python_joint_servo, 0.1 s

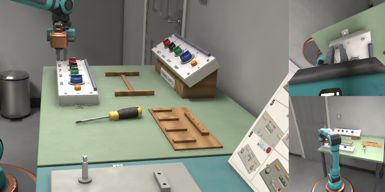R joints -64 -15 120 0 75 143, 253 388 51, 0 0 -100, 98 19 0, 17. Base. Camera 774 -1249 448, -10 95 -31, 99 11 4
arm.servo_j([-1.109, -0.261, 2.097, 0.004, 1.304, 2.493])
arm.gripper.move(0.017)
base.move(0.000, 0.000, 0.000)

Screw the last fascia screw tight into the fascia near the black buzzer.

arm.servo_j([-1.108, -0.261, 2.095, 0.004, 1.309, 2.169])
